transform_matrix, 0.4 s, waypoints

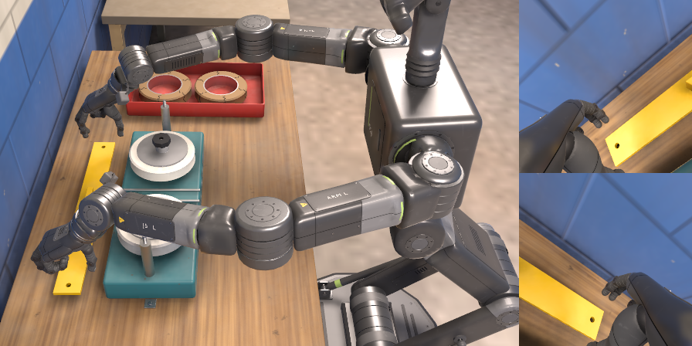R 738 -214 883, 0 0 -100, 100 -2 0, 72, tips 15 3 125, 24 91 126, 6 90 125, -10 41 66, -22 39 59. L 733 220 880, 0 0 -100, -100 6 0, 72, tips 15 -3 124, 23 -90 126, 6 -90 125, -10 -40 66, -21 -39 59. Base. Camera 396 987 1851, -4 -73 -68, -100 2 4
right matrix: 0.019 1.000 -0.004 0.738 1.000 -0.019 0.000 -0.214 0.000 -0.004 -1.000 0.883; gripper: 0.072; thumb: 0.015 0.003 0.125; index: 0.024 0.091 0.126; middle: 0.006 0.090 0.125; ring: -0.010 0.041 0.066; little: -0.022 0.039 0.059
left matrix: -0.061 -0.998 -0.005 0.733 -0.998 0.061 0.002 0.220 -0.002 0.005 -1.000 0.880; gripper: 0.072; thumb: 0.015 -0.003 0.124; index: 0.023 -0.090 0.126; middle: 0.006 -0.090 0.125; ring: -0.010 -0.040 0.066; little: -0.021 -0.039 0.059
base: 0.000 0.000 0.000

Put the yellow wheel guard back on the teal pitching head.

right matrix: 0.002 1.000 0.003 0.746 1.000 -0.002 0.000 -0.219 0.000 0.003 -1.000 0.832; thumb: 0.015 0.004 0.125; index: 0.024 0.090 0.126; little: -0.021 0.039 0.059
left matrix: -0.004 -1.000 0.001 0.744 -1.000 0.004 0.001 0.225 -0.001 -0.001 -1.000 0.831; thumb: 0.015 -0.004 0.124; middle: 0.006 -0.090 0.126
